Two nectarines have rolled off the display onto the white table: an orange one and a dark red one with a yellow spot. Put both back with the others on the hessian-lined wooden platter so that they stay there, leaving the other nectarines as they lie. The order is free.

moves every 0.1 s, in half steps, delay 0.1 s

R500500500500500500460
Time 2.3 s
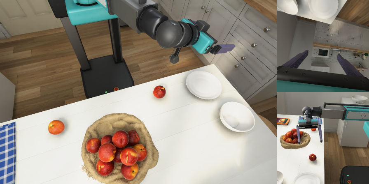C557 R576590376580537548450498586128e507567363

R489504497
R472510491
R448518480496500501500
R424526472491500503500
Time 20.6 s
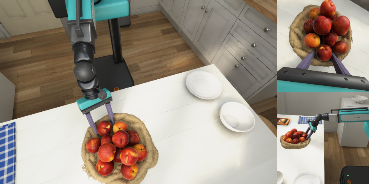C557 R463666311517588456421486441074e447600366

hold
hold
hold
hold
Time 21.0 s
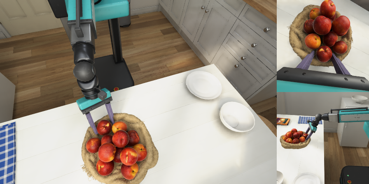C557 R463666311517588456421486441074e447600366

hold
hold
hold
hold
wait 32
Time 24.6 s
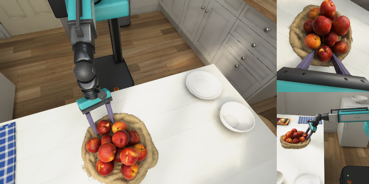C557 R463666311517588456421486441074e447600366

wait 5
R498486507
R495470515
R491452522
R488438528
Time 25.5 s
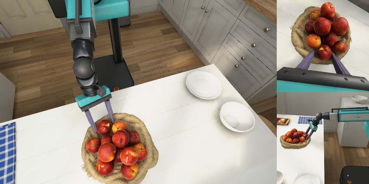C557 R462660314517588456421486441074e446595369

R486420532
R488404534500498500515
R489402529
R492410524
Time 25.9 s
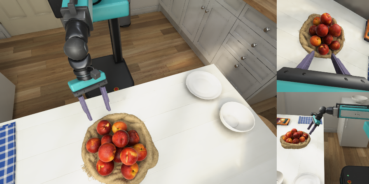C557 R459642320517588456421485441079e444580376

R495432515
R497454508
R498478504
R500492500
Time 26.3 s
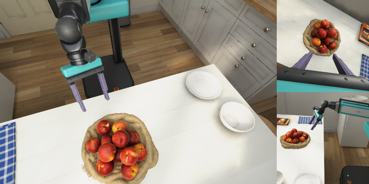C557 R459631323517588456421485441089e443571378

hold
hold
hold
hold
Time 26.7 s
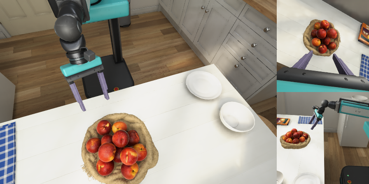C557 R459631323517588456421486440089e443571378

hold
hold
hold
hold
